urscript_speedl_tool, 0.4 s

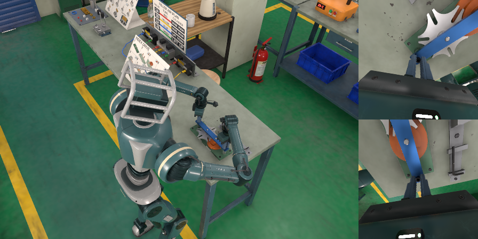R 280 1387 1061, 0 100 -1, 85 0 53, 12. L 141 1385 1261, 0 100 0, -25 0 -97, 12. Base. Camera 1467, 1 74 67, 100 -1 0

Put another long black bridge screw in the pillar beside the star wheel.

speedl(in_tool([-0.001, -0.001, 0.001, 0.00, -0.01, 1.95]), a=5) # right
rq_move(254) # right
speedl(in_tool([0.000, 0.001, 0.000, 0.00, -0.01, 1.81]), a=5) # left
rq_move(254) # left
set_base([0.000, 0.000, 0.000])
